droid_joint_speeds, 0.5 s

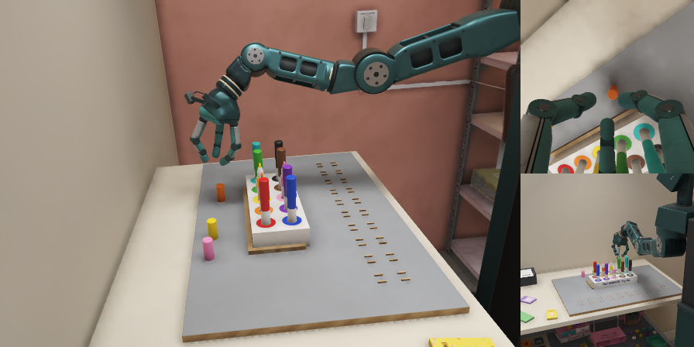R joints 26 65 41 24 -60 141, 721 -262 136, 19 -8 -98, -97 -14 -18, 32, tips 0 -24 152, 21 12 152, -21 12 153. Torso joints 593. Camera 947 638 498, -32 -85 -41, -93 38 -6

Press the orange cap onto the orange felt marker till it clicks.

[0.00, 0.01, 0.01, 0.00, -0.02, 0.01, 0.78, 0.000, 0.000, 0.000, 0.000, 0.000, 0.000, 0.000, 0.000, 0.000, -0.093]
